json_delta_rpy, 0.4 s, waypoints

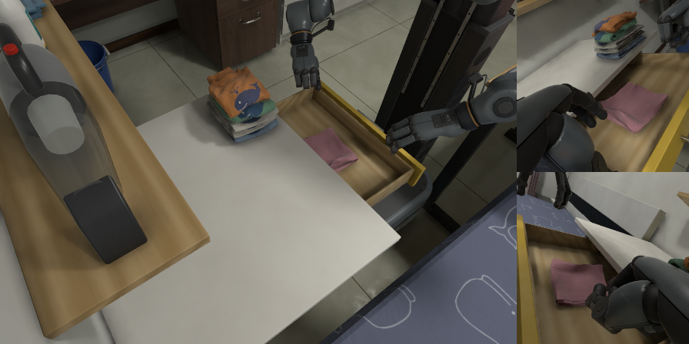R 266 -155 746, 1 34 -94, 67 70 26, 0, tips 39 64 102, 25 42 65, 6 41 65, -13 38 60. L 226 163 799, -2 -24 -97, -86 49 -10, 75, tips 17 -1 124, 28 -92 125, 6 -92 124, -17 -92 121. Base. Camera 879 422 1496, -34 -47 -82, -81 58 0

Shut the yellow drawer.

{"right": {"position": {"x": -38.7, "y": 6.0, "z": 25.6}, "rotation": {"roll": 2.9, "pitch": -6.6, "yaw": -7.6}, "thumb": {"thumb_x": -1.1, "thumb_y": 0.3, "thumb_z": 0.0}, "index": {"index_x": -0.1, "index_y": -0.2, "index_z": -0.6}, "middle": {"middle_x": 0.0, "middle_y": -0.9, "middle_z": 0.6}, "ring": {"ring_x": 0.2, "ring_y": 0.1, "ring_z": -0.1}}, "left": {"position": {"x": -0.4, "y": 0.2, "z": 0.2}, "thumb": {"thumb_x": 0.2, "thumb_y": -0.8, "thumb_z": 0.0}, "index": {"index_x": 0.3, "index_y": 0.3, "index_z": 0.0}, "middle": {"middle_x": 0.0, "middle_y": -0.2, "middle_z": 0.0}, "ring": {"ring_x": -0.3, "ring_y": 0.2, "ring_z": -0.1}}, "base": {"forward": 0.1, "left": 0.0, "turn_left": 0.0}}
